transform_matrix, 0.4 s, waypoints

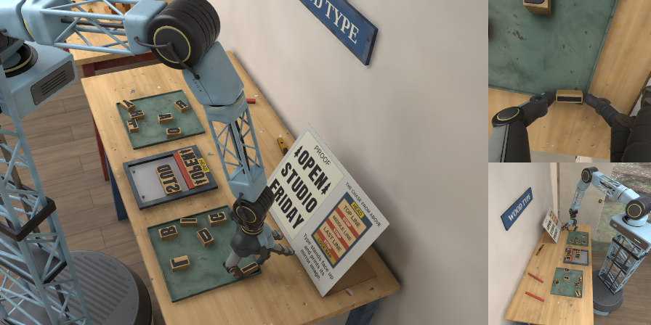R 164 -667 896, 2 -1 -100, 89 -46 3, 55, tips 0 -40 175, 30 125 157, 0 38 178, -30 122 159. Base. Camera -603 -1003 2139, 64 31 -71, 49 -87 5
matrix: 0.462 0.887 0.025 0.164 0.887 -0.462 -0.013 -0.667 0.000 0.028 -1.000 0.896; gripper: 0.055; thumb: 0.000 -0.040 0.175; index: 0.030 0.125 0.157; middle: 0.000 0.038 0.178; ring: -0.030 0.122 0.159
base: 0.000 0.000 0.000

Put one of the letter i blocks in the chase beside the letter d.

matrix: 0.461 0.887 0.027 0.164 0.887 -0.461 -0.014 -0.666 0.000 0.030 -1.000 0.896; gripper: 0.046; thumb: 0.000 -0.036 0.175; index: 0.030 0.126 0.157; middle: 0.000 0.033 0.178; ring: -0.030 0.124 0.157
